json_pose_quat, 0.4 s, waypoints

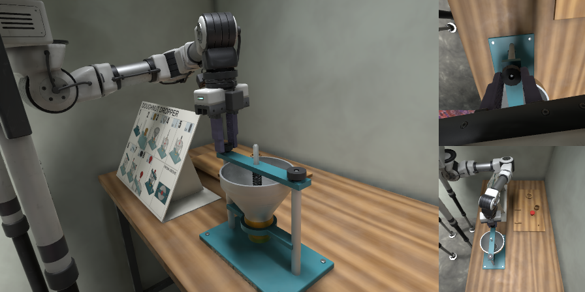R 420 -385 222, 0 -1 -100, 99 -14 0, 28. Base. Camera -11 -739 399, 72 62 -31, 63 -77 -8
{"arm": {"position": [0.420, -0.385, 0.222], "rotation": [0.001, 0.754, 0.657, -0.003], "gripper": 0.028}, "base": [0.000, 0.000, 0.000]}

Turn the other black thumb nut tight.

{"arm": {"rotation": [0.002, 0.752, 0.659, -0.002], "gripper": 0.040}, "base": [-0.001, 0.000, 0.000]}
